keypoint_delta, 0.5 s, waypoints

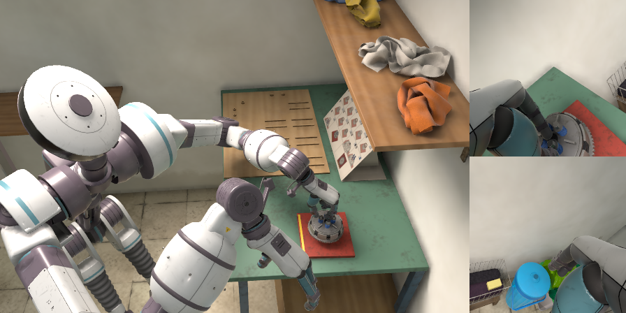R 84 893 507, 0 100 0, 75 0 -66, 119, tips 21 -14 152, 30 130 154, 6 130 155. L 263 1226 955, 0 100 0, -99 0 16, 7, tips 21 -39 153, 23 -77 155, 9 -55 93. Base. Camera 1351, -3 69 72, 100 4 0

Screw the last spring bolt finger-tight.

R500500500t500500500 L500499499495500492504500505t500500500i500500500m500500499 B500500500
